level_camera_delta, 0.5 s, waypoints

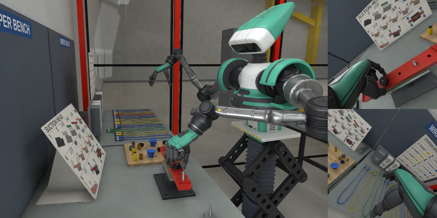R -18 158 1518, -1 100 0, -98 0 -22, 96, tips 15 -12 123, 21 106 124, 4 106 125, -13 107 122, -28 104 102. L 48 367 803, -1 100 0, 97 1 22, 17, tips 6 -25 125, 24 -68 126, 7 -44 74, -10 -41 67, -22 -40 60. Base. Camera 463, 0 20 98, 100 -1 0

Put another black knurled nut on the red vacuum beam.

R501500501500500499500t500500500 L500484500500500500508t508506500i491494499m500500500r500500500l500501500 B500500500
